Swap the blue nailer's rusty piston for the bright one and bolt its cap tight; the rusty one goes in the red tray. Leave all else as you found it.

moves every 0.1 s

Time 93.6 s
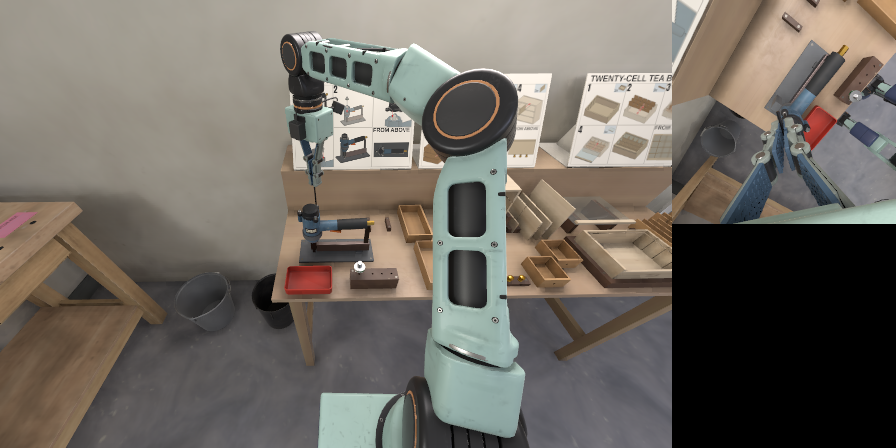C544 R482593389501600500585499447003e538530321

R498502501499440501500e509512510
R498501501499444501500
R499498501499468501500
R500495500500497501500
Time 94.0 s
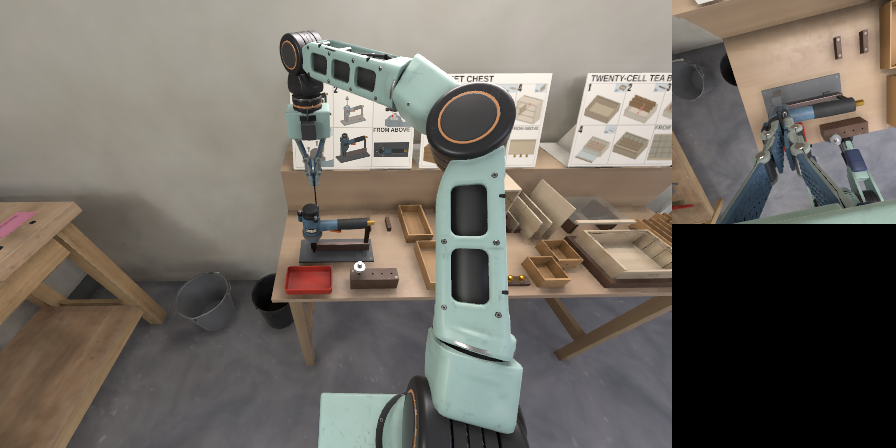C544 R482593389500600499600500505003e540534324

R501494500501527500500
R501495499501549500500
R501499499501558500500
R502500499500560499500e494492493
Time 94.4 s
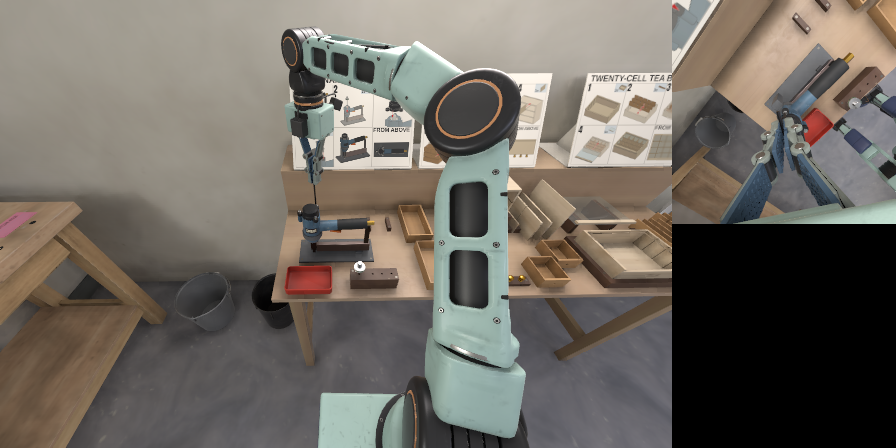C544 R483591389500600500579500439003e538530321

R501500498500559499500
R501501498500560499500
R501500497501559500500
R500499498501559500500
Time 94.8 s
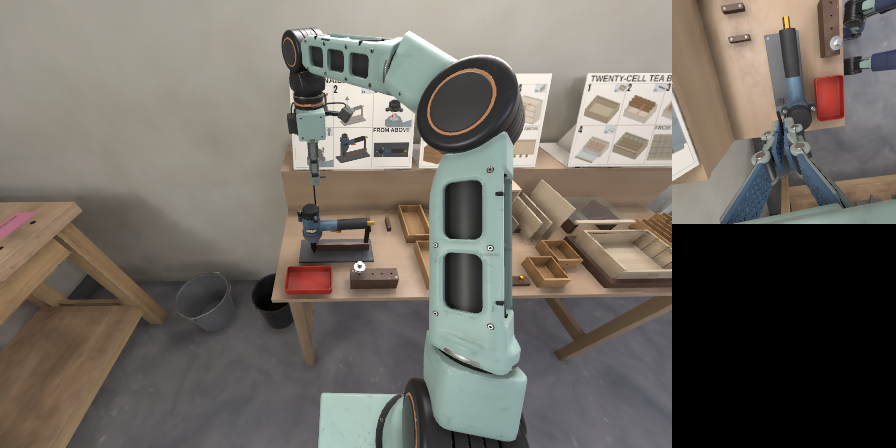C544 R483591388500600500503500400003e535526317

R500500498500560500500e493493493
R499500498500560500500
R499500498500560499500
R498499498501560499500
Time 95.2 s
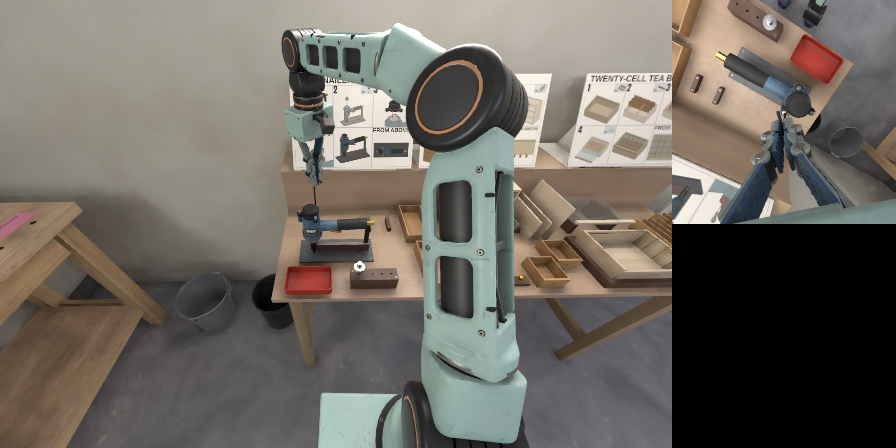C544 R482591387500600499424500435003e531523314

R498500499501560499500
R498500499500560500500e492497496
R498500500500560500500
R498500501501560500500
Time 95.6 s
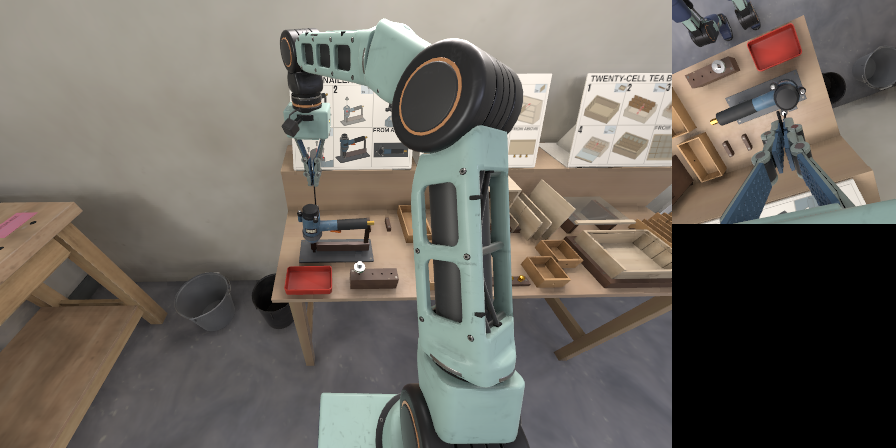C544 R482591387500600499400500509003e527521311

R498500501501559499500
R499500501501559499500
R499500502500560500500
R499500502501560500500e493500499
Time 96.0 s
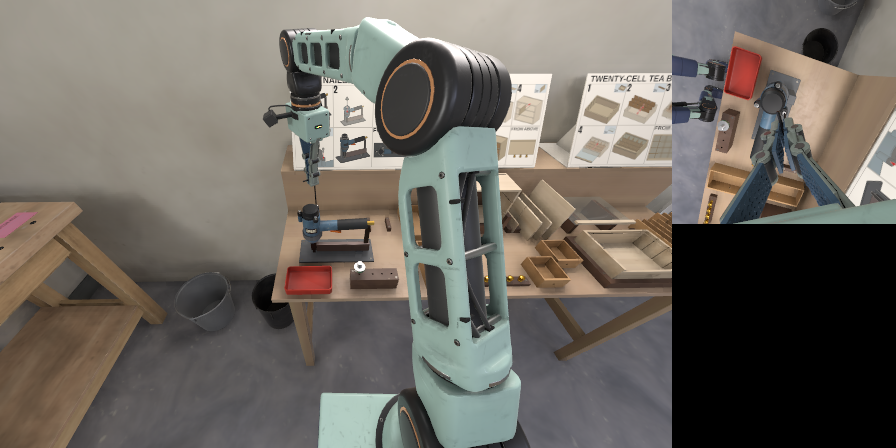C544 R481591388500600499454500589003e522520310

R499500502501560500500
R500500502501559499500
R500500501500556499500
R500502501500549500500
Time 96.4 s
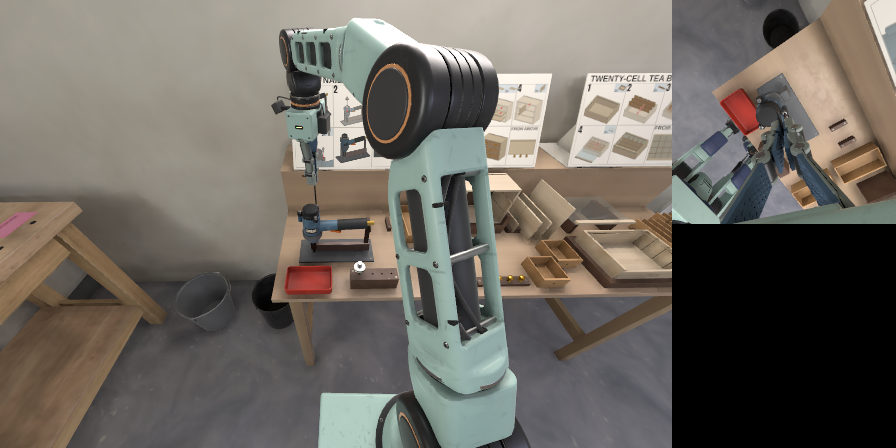C544 R481592388500600500536500593003e519520309

R501504501500530500500
R501505500500511500500
R500504500
hold
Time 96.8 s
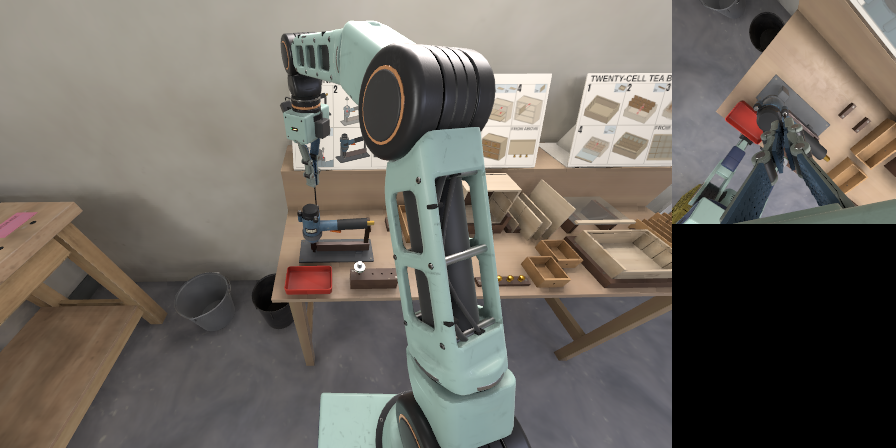C544 R481593388500600500552500585003e517520308

hold
R499501500500475500500
R499501499500450500500
R500501498499441501500
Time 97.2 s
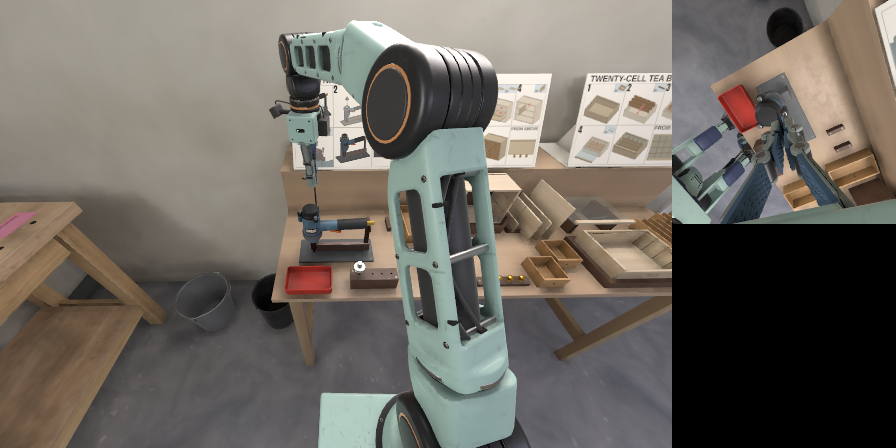C544 R481593388501600500507500600003e518520309

R501501498499440501500e513501504
R501502498499441501500
R501502499499440501500
R501502499499441501500
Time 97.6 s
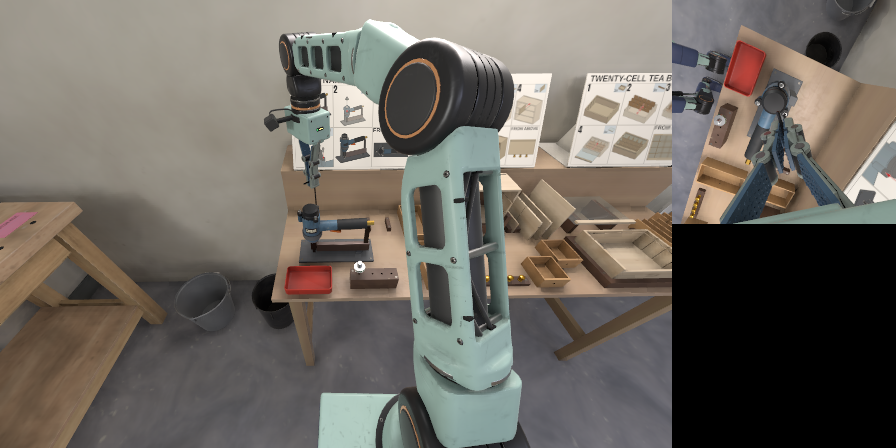C544 R481593387500600499427501569003e523521310

R502502500500440501500
R502502500500439501500
R502502501499440501500e513504506
R502502501499440500500
